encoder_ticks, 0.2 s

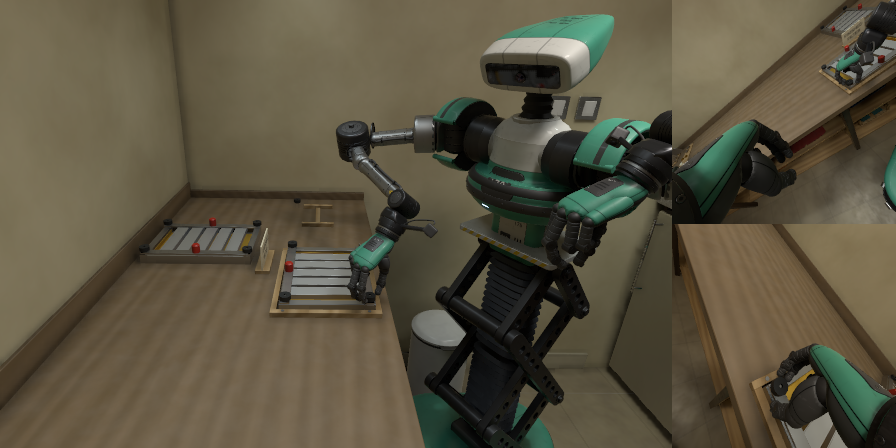R joints 86 44 -105 125 36 -72 88, 419 -65 47, -1 0 -100, 99 11 -1, 35, tips 14 21 124, 24 71 125, 6 71 126, -10 40 60, -22 40 53. L joints 70 115 -46 136 114 -62 -2, 327 309 284, -1 0 -100, -88 48 1, 16, tips 15 -31 125, 23 -61 126, 7 -62 126, -10 -40 66, -21 -39 59. Torso joints 302. Base. Camera 944 626 573, -49 -79 -38, -86 52 3
3029,2550,854,3474,2454,1228,3050,35,14,21,124,24,71,125,6,71,126,-10,40,60,-22,40,53,2846,3351,1526,3597,3350,1347,2028,16,15,-31,125,23,-61,126,7,-62,126,-10,-40,66,-21,-39,59,302,0,0,2048

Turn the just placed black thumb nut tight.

3085,2628,804,3458,2553,1501,2700,35,14,22,124,24,72,125,6,71,126,-10,40,62,-21,40,58,2846,3351,1526,3596,3349,1347,2028,16,15,-31,125,23,-61,126,7,-62,126,-10,-40,66,-21,-39,58,302,0,0,2048
